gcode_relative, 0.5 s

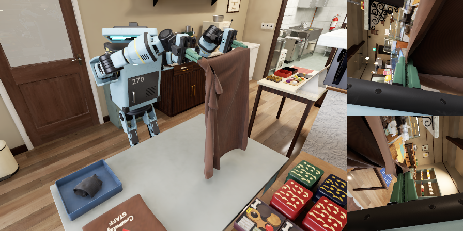R 732 -157 1461, 98 -10 -19, 18 -1 98, 2. L 731 167 1458, 98 0 -18, -18 1 -98, 3. Base. Camera 1225 -707 1649, -65 56 -51, 66 76 0

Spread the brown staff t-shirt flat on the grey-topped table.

T1 G91 G1 X0.0 Y0.0 Z0.0 A0.0 B0.0 C0.0 S0.0
T2 G91 G1 X0.0 Y0.0 Z0.0 A0.0 B0.0 C0.0 S0.0
M100 (base) 20.2 0.9 0.0
